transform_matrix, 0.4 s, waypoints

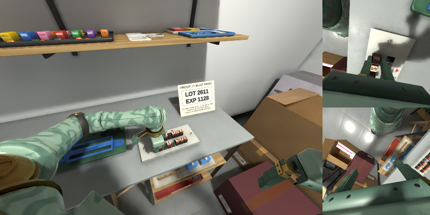R 328 -199 1057, -1 0 -100, 0 100 0, 110. L 398 184 855, 0 0 -100, 70 71 0, 26. Base. Head 26 40. Camera 158 37 1344, 69 33 -64, 43 -90 0
right matrix: -1.000 -0.001 -0.007 0.328 -0.001 1.000 -0.002 -0.199 0.007 -0.002 -1.000 1.057; gripper: 0.110
left matrix: -0.711 0.704 -0.004 0.398 0.704 0.711 0.003 0.184 0.005 -0.001 -1.000 0.855; gripper: 0.026
base: 0.000 0.000 0.000
head: 0.449 0.700

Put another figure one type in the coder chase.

right matrix: -1.000 -0.001 -0.006 0.328 -0.001 1.000 -0.002 -0.199 0.006 -0.002 -1.000 1.057
left matrix: -0.717 0.697 -0.004 0.398 0.697 0.717 0.001 0.186 0.004 -0.002 -1.000 0.871
base: 0.000 0.000 0.001
head: 0.448 0.700
